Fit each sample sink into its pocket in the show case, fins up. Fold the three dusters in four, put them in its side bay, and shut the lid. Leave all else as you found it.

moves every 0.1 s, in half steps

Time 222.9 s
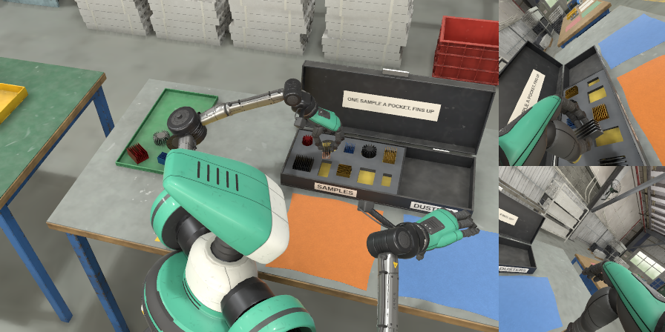C546 R588735419536591521579458545096t515488623i521606624m504606625r487607622l472604602e534732319 L544779539500600500400500507019t515471624i524437626m506437625r490457556l478458551e441756543

L586502467499514498500e580488495
L586500467501514497500
L586500467501514497500
L586502467502514499500
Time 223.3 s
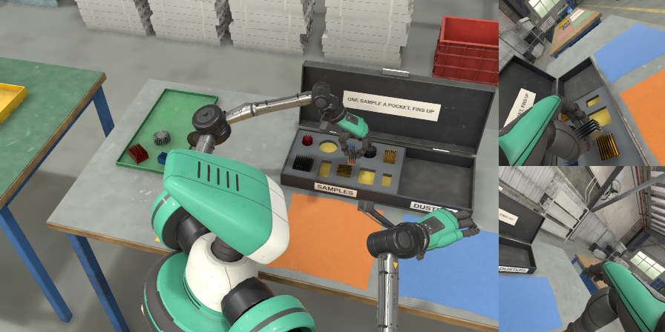C546 R588735419536591521579458545096t515488623i521606624m504606625r487607622l472604602e534732319 L563779532500600499402501517019t515471624i524437626m506437625r490457556l478458551e459754541

L589502468502514499500
L586504467501514497500
L580508469499514498500t501484496
L558522479499510498500e557502470
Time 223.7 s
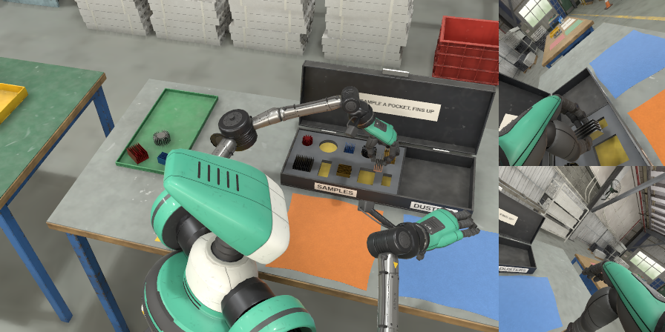C546 R588735419536591521579458545096t515488623i521606624m504606625r487607622l472604602e534732319 L582780525500600499404501528019t515471624i524437626m506437625r490457556l478458551e478754533

L531540489
L511544498502502499500
L503538501
L500524500
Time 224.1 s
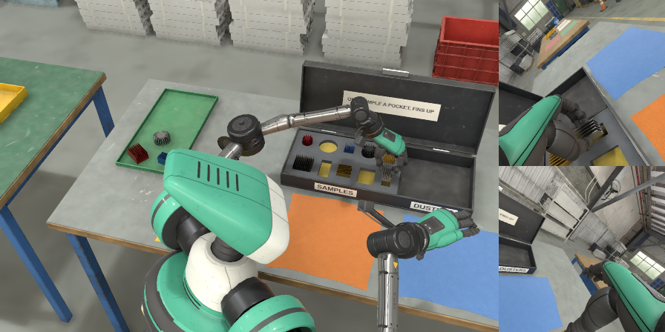C546 R588735419536591521579458545096t515488623i521606624m504606625r487607622l472604602e534732319 L586789523500600499405501531019t515471624i524437626m506437625r490457556l478458551e482756532

hold
hold
hold
hold
L500500500
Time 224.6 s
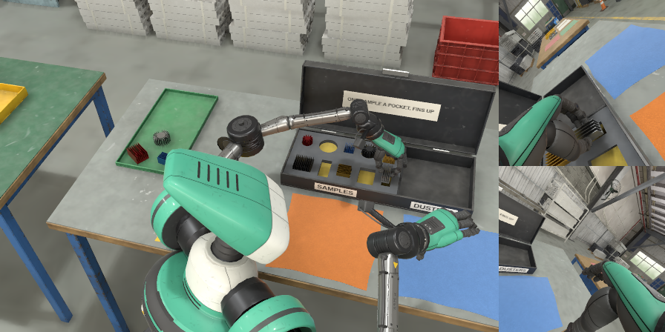C546 R588735419536591521579458545096t515488623i521606624m504606625r487607622l472604602e534732319 L586790523501600499405501530019t515471624i524437626m506437625r490457556l478458551e482757532

L502502496
L504504495502498499500
L502506496
L500506500500500500500
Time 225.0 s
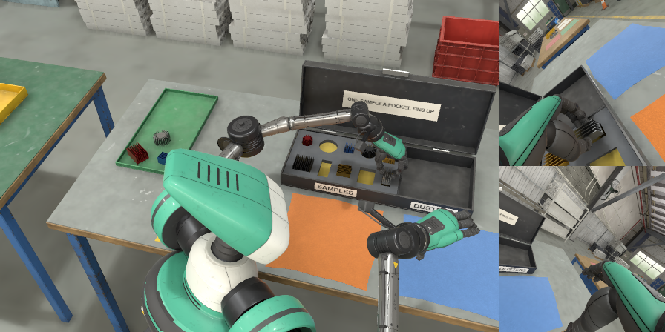C546 R588735419536591521579458545096t515488623i521606624m504606625r487607622l472604602e534732319 L587791522501600500405501530019t515471624i524437626m506437625r490457556l478458551e482757532

L498506501
L498504501
L498504501
L500504500
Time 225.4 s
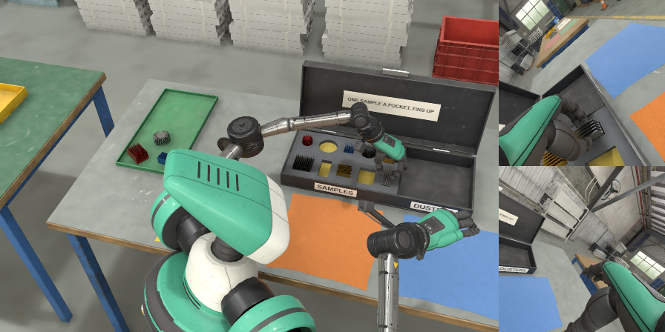C546 R588735419536591521579458545096t515488623i521606624m504606625r487607622l472604602e534732319 L587793523501600499405501530019t515471624i524437626m506437625r490457556l478458551e482758532

L500506500
L500508500
L499508498
L499506498
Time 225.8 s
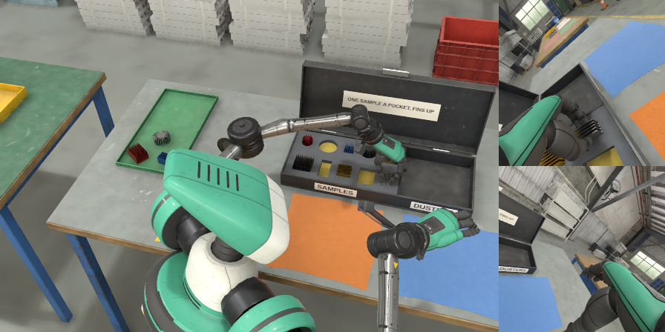C546 R588735419536591521579458545096t515488623i521606624m504606625r487607622l472604602e534732319 L587794522501600499405501530019t515471624i524437626m506437625r490457556l478458551e482759532

L500506500
L500506500
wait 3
Lt501489497i499506498m500504498
Lt500498500i500501500m500501500
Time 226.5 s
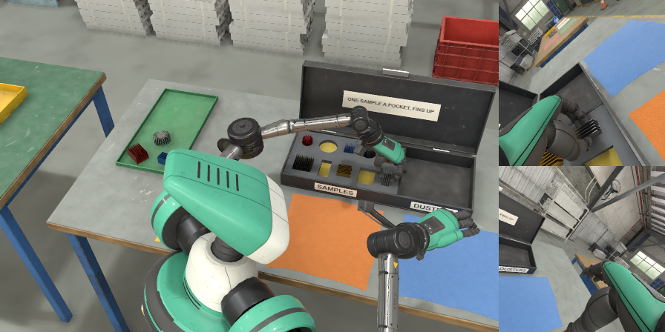C546 R588735419536591521579458545096t515488623i521606624m504606625r487607622l472604602e534732319 L587796523501600499405501530019t515471624i524437625m506437625r490457556l478458551e481759532

Lt500501500i500499500m500499500
Lt500501500i500499500m500499500
Lt500501500i500498500m500498500
Lt500502500i500497500m500497500
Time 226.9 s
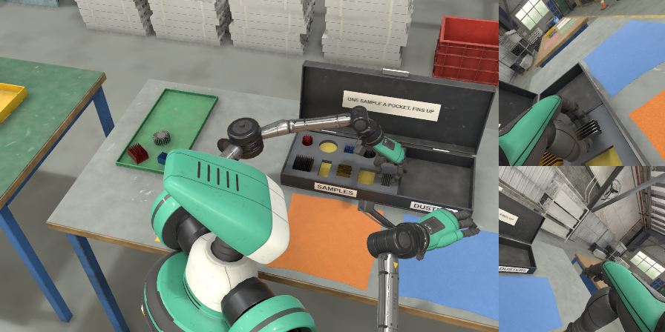C546 R588735419536591521579458545096t515488623i521606624m504606625r487607622l472604602e534732319 L587796523501600499405501530024t514473625i524435626m506435625r490457556l478458551e481759532

Lt500504500i500495500m500496500r500501502l500501501
Lt500503500r500503503l501502505
Lt501501500r500502506l500501504
Lr500501504l500501502
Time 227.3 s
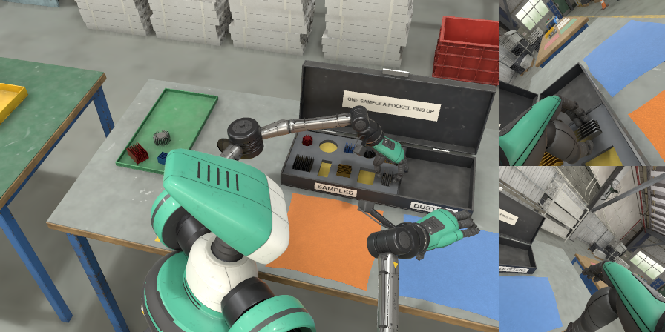C546 R588735419536591521579458545096t515488623i521606624m504606625r487607622l472604602e534732319 L587795523501600499405501530031t514476625i524431626m506431625r490460560l478460554e481759532

Ll500501504
Lr500500502l501501504
Lr500500502l501500504
Lr500500502
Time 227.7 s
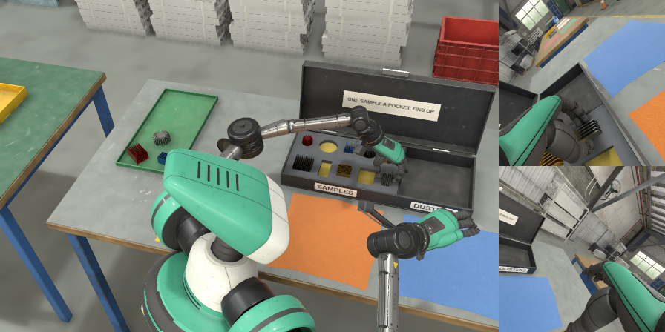C546 R588735419536591521579458545096t515488623i521606624m504606625r487607622l472604602e534732319 L587795523501600499405501530031t515476625i524430626m506431625r490460564l479461559e481759532

Lr500500502
L498492501t500503500i500497500m500497500r500500502
L498474501t500508500i500491500m500491500
L496456501t500513500i500487500m500486500
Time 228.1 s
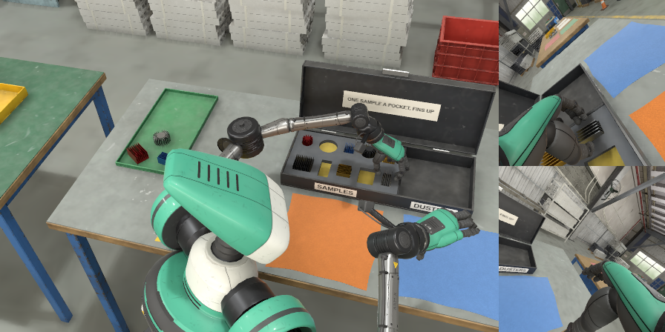C546 R588735419536591521579458545096t515488623i521606624m504606625r487607622l472604602e535732319 L587792523501600499405501530042t515481625i524424626m506424625r490460566l479461560e482759532

L486440504500498500500t500516500i500484500m500484500e489470502
L469438511500494500500t500513500i500488500m500488500
L442458521500488500500
L423480529500484500500
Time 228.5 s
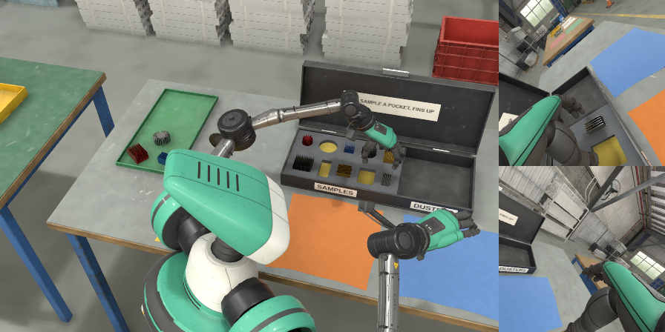C546 R588735419536591521579458545096t515488623i521606624m504606625r487607622l472604602e534732319 L578782526501600500403501524071t515496625i524410626m506410625r490460566l479461560e475754535

L412490534500484500500
L409492534498484501500
L409494534499482503500e412498522
L409494534499482503500e415498516
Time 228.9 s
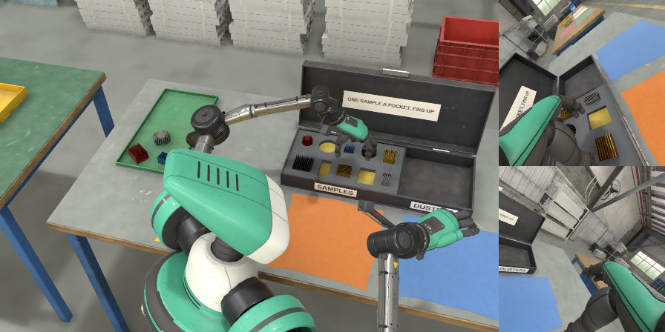C546 R588735419536591521579458545096t515488623i521606624m504606625r487607622l472604602e535733319 L559780533501600500401501511072t515497625i524410626m506410625r490460566l479461560e456754542

L409492534498484501500e411506511
L411492535498484501500e412510505
L411494535499482503500e418508499
L412492534501482502500
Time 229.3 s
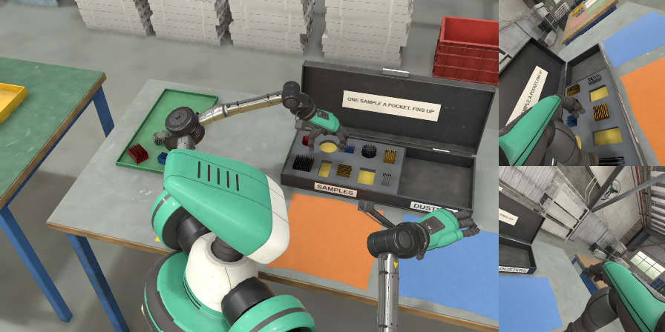C546 R588734419536591521579458545096t515488623i521606624m504606625r487607622l472604602e534733319 L539779541501600500400501498072t515497625i524410626m506410625r490460566l479461560e437756543

L409494534501482502500
L409498534499482503500
L409500534498480501500
L411502532498478501500
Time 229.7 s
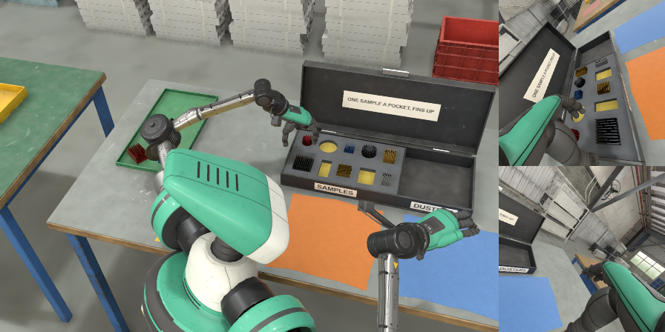C546 R588735419536591521579458545096t515488623i521606624m504606625r487607622l472604602e534732319 L520779548501600500401501483072t515497625i524410626m506410625r490460566l479461560e419759540

L409502534498478501500
L409502534501478502500
L409502534501478502500
L411504532498478501500e439522462
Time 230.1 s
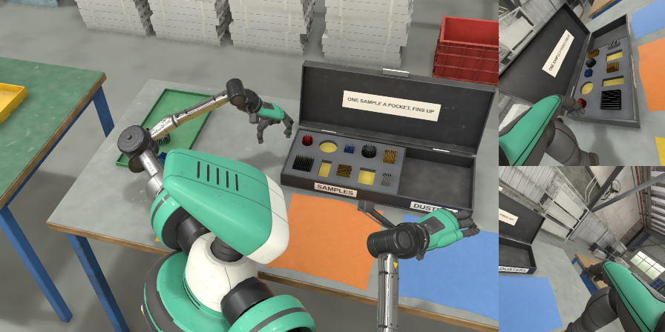C546 R588735419536591521579458545096t515488623i521606624m504606625r487607622l472604602e534732319 L500780556501600500406501467072t515497625i524410626m506410625r490460566l479461560e402762532

L411504532498478501500e444522458
L411504535500478500500e447524456
L409502534501478502500
L409502534499476503500
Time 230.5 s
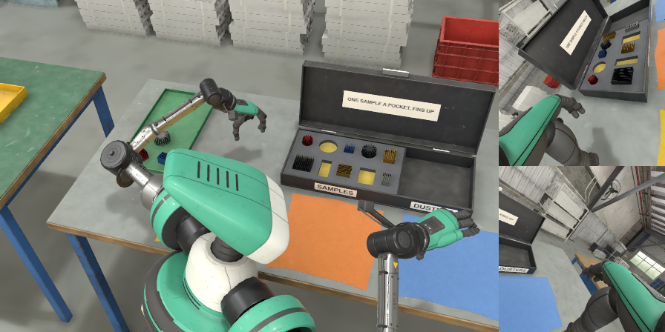C546 R588734419536591521579458545096t515488623i521606624m504606625r487607622l472604602e534732319 L481780563501600500413501451072t515497625i524410626m506410625r490460566l479461560e390767522

L411502532498476501500
L411506532500478500500
L409506534501480502500e469518456
L409508534501480502500e476518461
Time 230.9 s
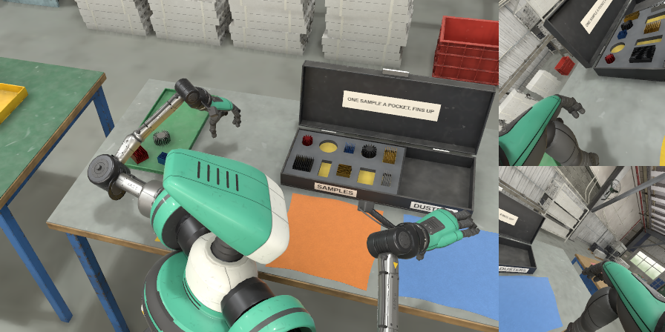C546 R588735419536591521579458545096t515488623i521606624m504606625r487607622l472604602e535732319 L461782570500600500422500438072t515497625i524410626m506410625r490460566l479461560e382770512

L410510531500480500500
L410510531500478500500
L410508531500480500500
L409510529498480501500e485508469
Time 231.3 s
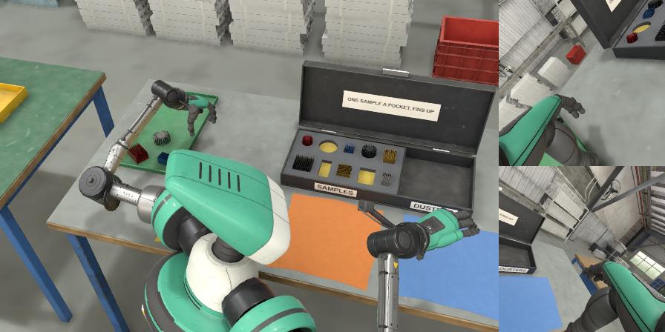C546 R588735419536591521579458545096t515488623i521606624m504606625r487607622l472604602e535733320 L442784577501600500432500426072t515497625i524410626m506410625r490460566l479461560e377773503

L410512531499480503500e488514472
L410512531501480502500
L412514530501480502500
L413506531500480500500
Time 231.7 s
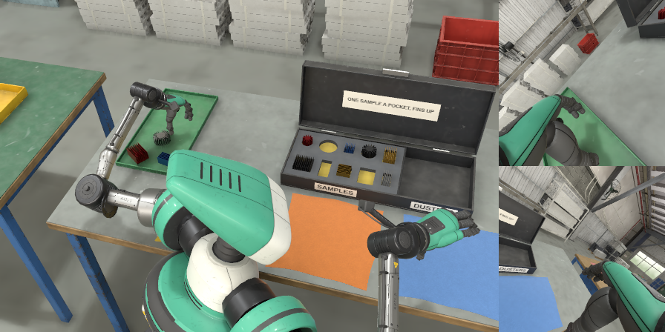C546 R588735419536591521579458545096t515488623i521606624m504606625r487607622l472604602e535733320 L423786584500600500444500417072t515497625i524410626m506410625r490460566l479461560e375775498

L410512531500480500500
L415514527500480500500
L433520523501484502500
L455528515501490502500e499512496
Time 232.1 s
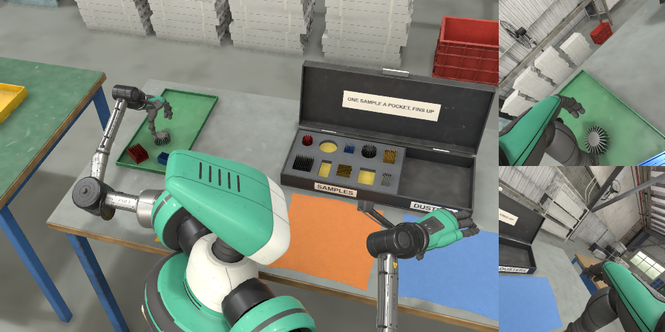C546 R588735419536591521579458545096t515488623i521606624m504606625r487607622l472604602e535733320 L406790590501600500455500410072t515497625i524410626m506410625r490460566l479461560e374775495

L478532507
L494528502
L500516500
hold
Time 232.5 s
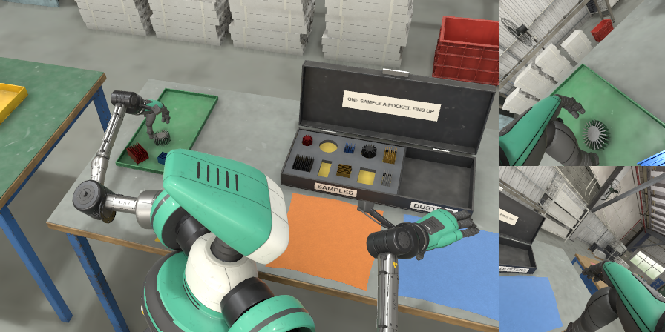C546 R588735419536591521579458545096t515488623i521606624m504606625r487607622l472604602e535733319 L404795590500600500456500410072t515497625i524410626m506410625r490460566l479461560e374777494

hold
hold
L499500498
L500506500
L501510502
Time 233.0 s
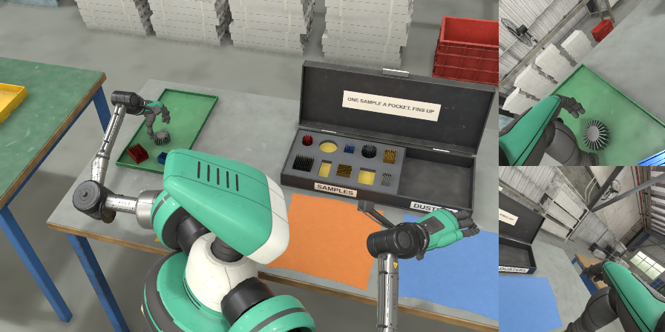C546 R588734419536591521579458545096t515488623i521606624m504606625r487607622l472604602e534733319 L404795590500600500456500410072t515497625i524410626m506410625r490460566l479461560e374777494

L501510502
L498510501500498500500
L498512501
L500512500
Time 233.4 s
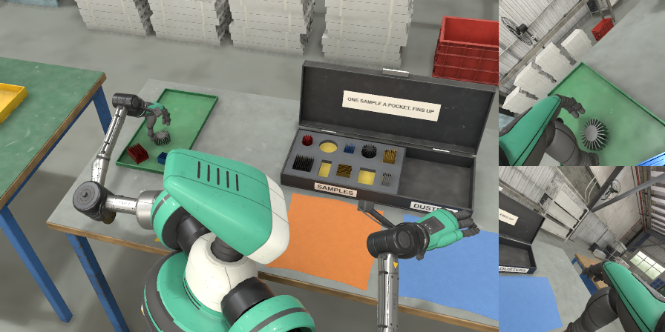C546 R588735419536591521579458545096t515488623i521606624m504606625r487607622l472604602e534733319 L404798590500600500457500410072t515497625i524410626m506410625r490460566l479461560e374778493

L501510502
L501510502
L500510500
L500510500
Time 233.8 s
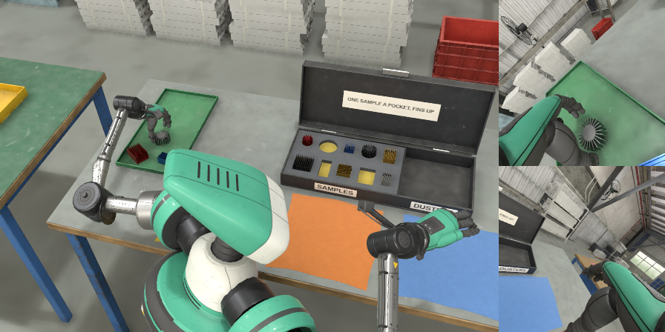C546 R588735419536591521579458545096t515488623i521606624m504606625r487607622l472604602e534733319 L405800591500600500457500410072t515497625i524410626m506410625r490460566l479461560e374778493

L500510500
L500512500
L500512500
L498512501
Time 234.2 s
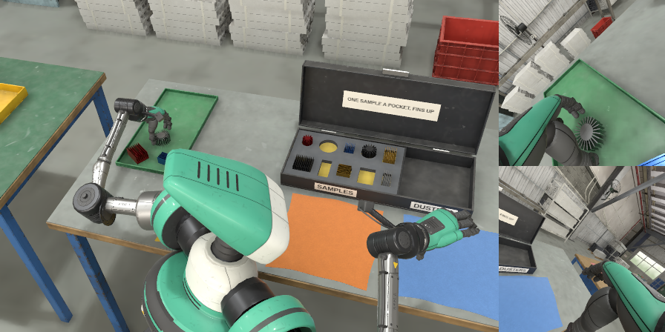C546 R588735419536591521579458545096t515488623i521606624m504606625r487607622l472604602e534733319 L405803591500600500457500410072t515497625i524410626m506410625r490460566l479461560e374779492

L498510501
L500510500
L500510500
L500508500
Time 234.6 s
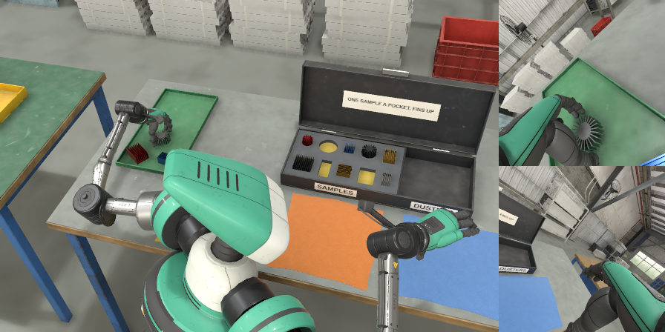C546 R588735419536591521579458545096t515488623i521606624m504606625r487607622l472604602e534733319 L405805591500600500457500410072t515497625i524410626m506410625r490460566l479461560e374779492

hold
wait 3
Lt500501500m500502500
Lt500497500i500503500m500505500
Lm500505500
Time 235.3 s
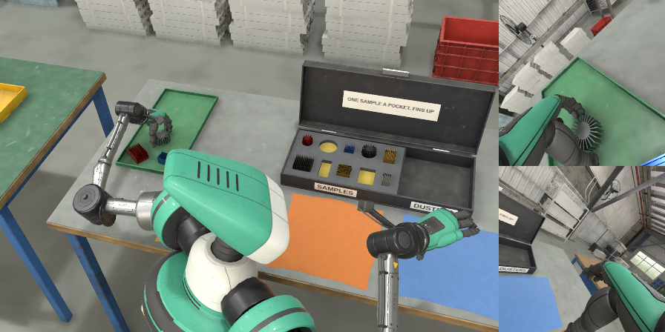C546 R588735419536591521579458545096t515488623i521606624m504606625r487607622l472604602e534733319 L405806591500600500457500410071t515497625i524411626m506412625r490460566l479461560e374779492

Lm500505500
Lt500497500i500503500m500505500
Lm500505500
Lt500497500i500503500m500505500
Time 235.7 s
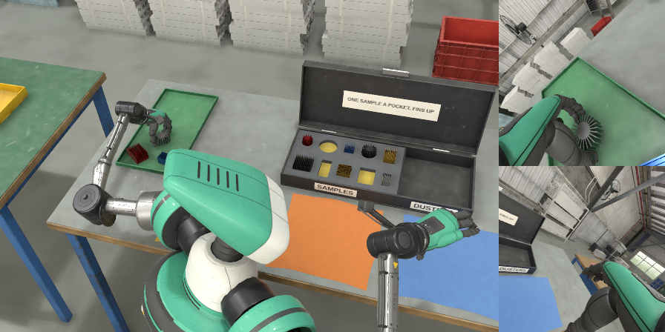C546 R588735419536591521579458545096t515488623i521606624m504606625r487607622l472604602e534733319 L405806591500600500457500410061t515493625i524415626m506419625r490460566l479461560e374779492

Lt500497500i500503500m500505500
Lt500497500i500504500m500505500
Lt500497500i500504500m500505500
Lt500501500i500504500m500500499
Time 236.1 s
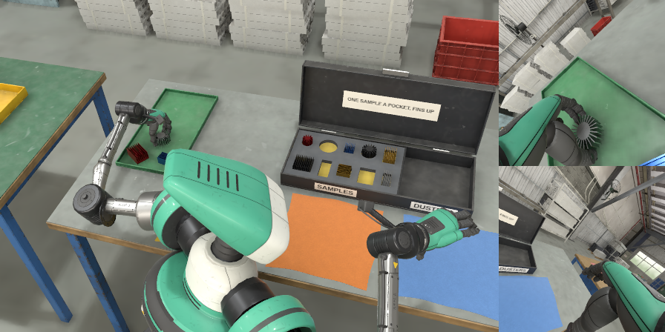C546 R588735419536591521579458545096t515488623i521606624m504606625r487607622l472604602e534733319 L405806591500600500457500410055t515491625i524419626m506424626r490460566l479461560e374779492

Li500505500m500499500
Li500506500
Li500506499
Lt500496499i499502499m500502499
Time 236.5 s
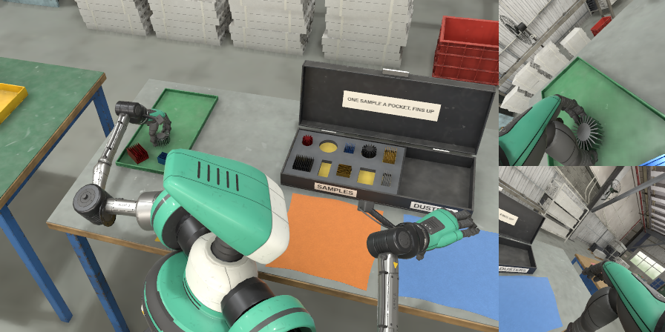C546 R588735419536591521579458545096t515488623i521606624m504606625r487607622l472604602e534733319 L405806591500600500457500410055t515493625i524424626m506422626r490460566l479461560e374779492

Lt500490499i499502499m500504499r500499498l500500498
Lt501486499i499504499m500506498r500500497
Lt501489500m500505499r500500497l501500497
Lt501488499i499509499m500507499r500500497
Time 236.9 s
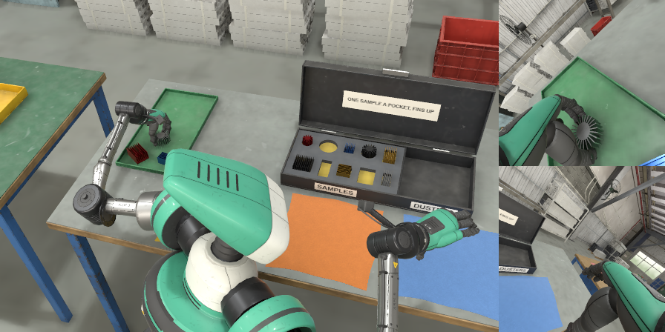C546 R588735419536591521579458545096t515488623i521606624m504606625r487607622l472604602e534733319 L405806591500600500457500410052t515490624i524423625m506424625r490460563l479461557e374779492

Lr500500497l501499497
Lr500500497
hold
L502486499i500507499m500505499r500499497l500500498
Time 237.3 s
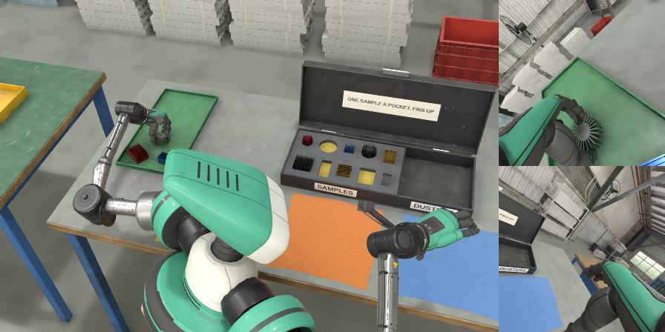C546 R588735419536591521579458545096t515488623i521606624m504606625r487607622l472604602e534733319 L405806591500600500457500410051t515491624i524424625m506426625r490460560l479460554e374779492

L503470498
L509456496e501492509
L520448494r499499498l500499498e503490515
L539460491e503490515
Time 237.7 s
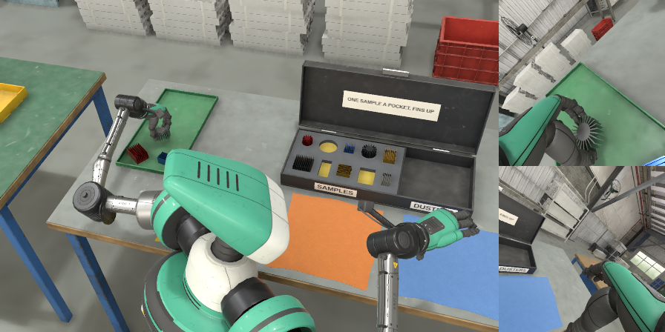C546 R588735419536591521579458545096t515488623i521606624m504606625r487607622l472604602e535733319 L407798590500600500457500410051t515491624i524424625m507425625r490459557l479460552e374778493

L559478487
L570492482r500498499l500499499
L574496482
L574496482
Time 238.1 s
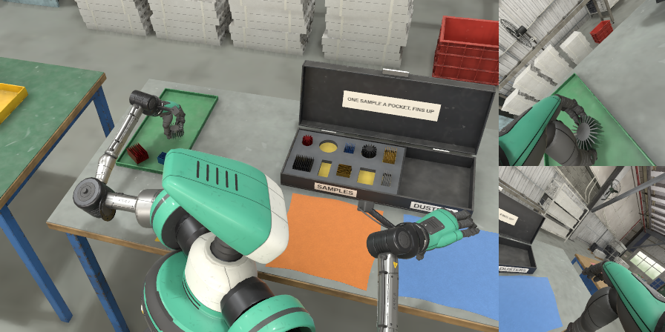C546 R588735419536591521579458545096t515488623i521606624m504606625r487607622l472604602e534732319 L421795587500600500457500410051t515491624i524424625m507425625r490457555l478458551e374776495

L574496482
L574496482e508494523
L574496482e510494527
L573496483e512490528
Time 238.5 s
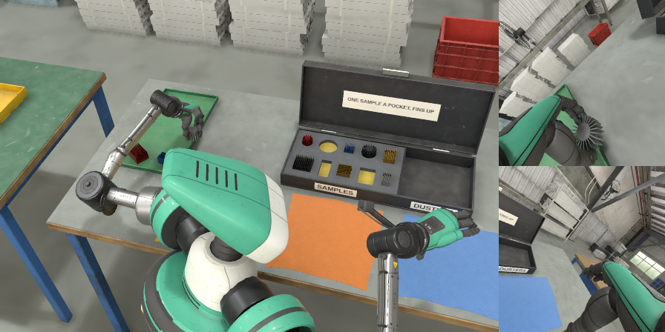C546 R588734419536591521579458545096t515488623i521606624m504606625r487607622l472604602e534732319 L437794583500600500457500410051t515491624i524424625m507425625r490457555l478458551e376774500

L574498482e514490532
L574494482e520490537
L574494482e522488541
L574494482e527488544
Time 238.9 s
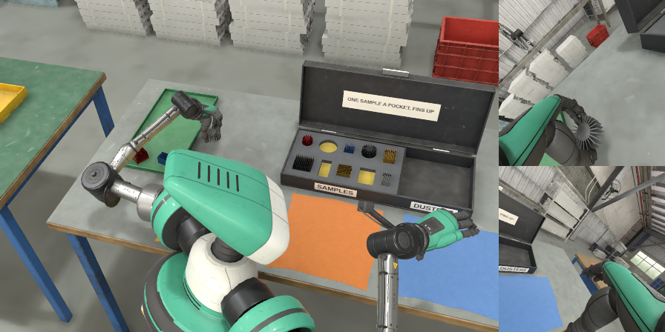C546 R588735419536591521579458545096t515488623i521606624m504606625r487607622l472604602e535733320 L453794579500600499457499410051t515491624i524424625m507425625r490457555l478458551e379772507

L574484485500500500500e524482544
L571488484e531482547
L573484483e538484549
L574484482
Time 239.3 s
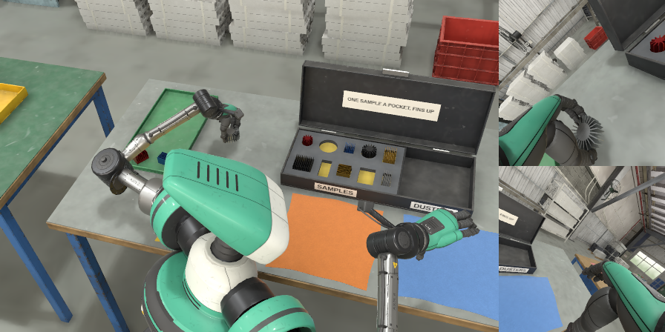C546 R588735419536591521579458545096t515488623i521606624m504606625r487607622l472604602e535733319 L469791575500600499457499410051t515491624i524424625m507425625r490457555l478458551e386768517

L574480485
L571484484500498500500
L573482483
L573482483
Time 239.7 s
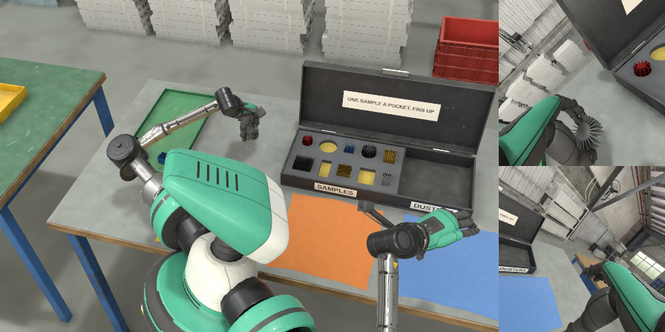C546 R588735419536591521579458545096t515488623i521606624m504606625r487607622l472604602e534732319 L485787572500600499458499409051t515491624i524424625m507425625r490457555l478458551e396764528

L573484483
L574486485
L574488485502498499500
L574492485
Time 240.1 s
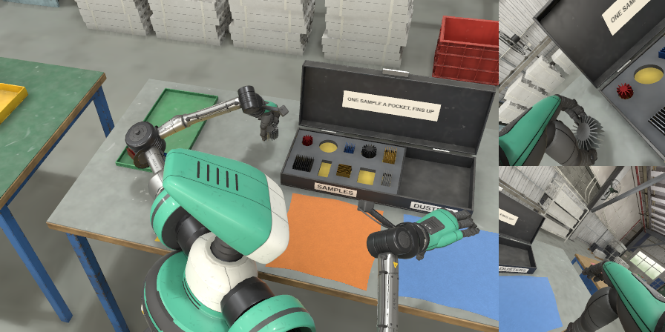C546 R588735419536591521579458545096t515488623i521606624m504606625r487607622l472604602e534732319 L501785568500600499458499409051t515491624i524424625m507425625r490457555l478458551e409761536

L574496485t502487499m499506498
L574500485
L574500485
L574498485500498500500
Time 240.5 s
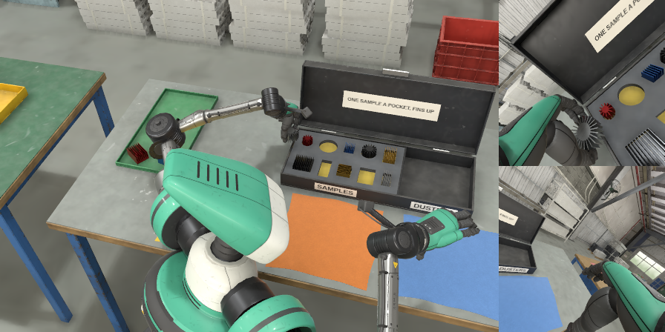C546 R588735419536591521579458545096t515488623i521606624m504606625r487607622l472604602e534732319 L517785565500600499459499409051t516491624i524424625m506426625r490457555l478458551e424759541

L575498486
L574500489e570486509
L575502494500498500500e570484504
L574502499499498498500
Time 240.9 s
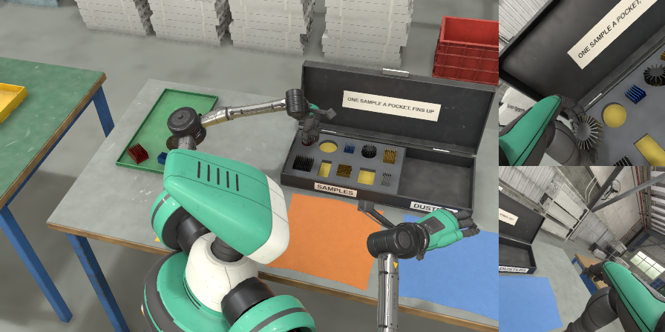C546 R588735419536591521579458545096t515488623i521606624m504606625r487607622l472604602e535733319 L533785563499600499460499408051t516491624i524424625m506426625r490457555l478458551e440756543

L572506500499498498500t500487500
L554518502499498498500
L534530504
L515534504
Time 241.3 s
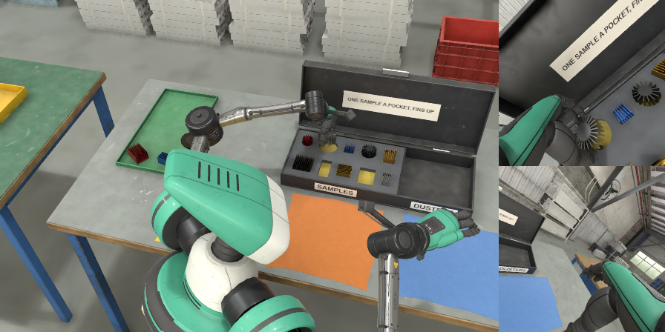C546 R588735419536591521579458545096t515488623i521606624m504606625r487607622l472604602e534732319 L545789563500600498461498408051t516491625i524424625m506426625r490457555l478458551e452756543

L506528501
L502516499
hold
Lt499486499
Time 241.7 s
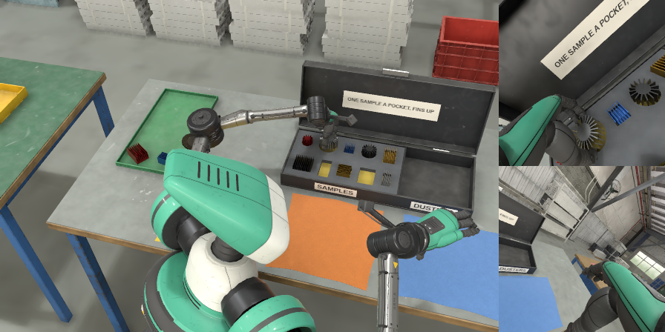C546 R588735419536591521579458545096t515488623i521606624m504606625r487607622l472604602e534733319 L547793563500600498461498408051t516491625i524424625m506426625r490457555l478458551e452758543

hold
hold
L497500499499500498500
L497502499
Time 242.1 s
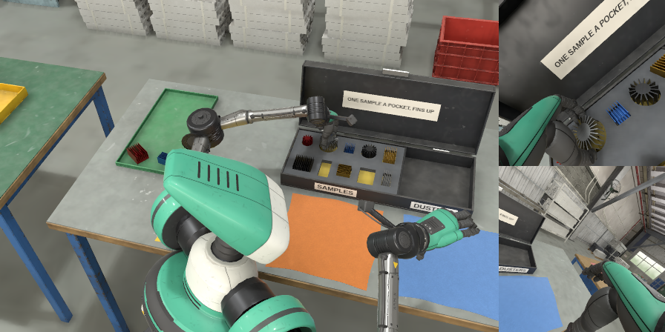C546 R588735419536591521579458545096t515488623i521606624m504606625r487607622l472604602e534733319 L546793563501600498461498408051t514491625i524424625m506426625r490457555l478458551e451758543

L499502498499500498500
L500502500
L500504500
L500504500
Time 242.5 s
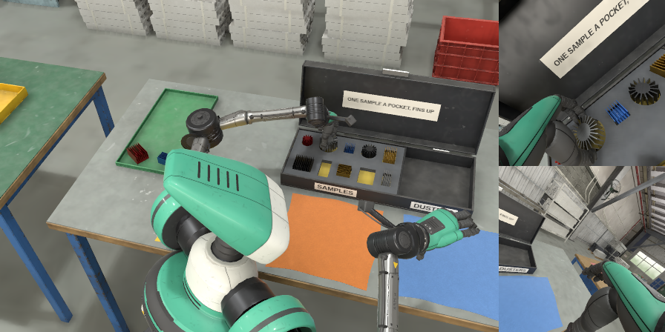C546 R588735419536591521579458545096t515488623i521606624m504606625r487607622l472604602e534733319 L546794563501600497461498408051t514491625i524424625m506426625r490457555l478458551e451758543

L500504500
L500506500
L499506498t502487499
L499504498
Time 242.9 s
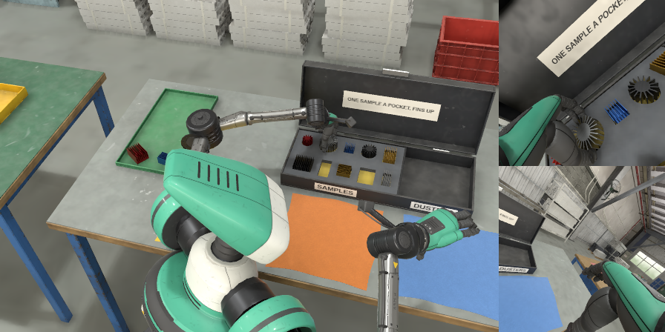C546 R588735419536591521579458545096t515488623i521606624m504606625r487607622l472604602e534733319 L546795563501600497461498408051t515491625i524424625m506426625r490457555l478458551e451759543

L500502500
hold
hold
Lt500489500i499505500m500505499
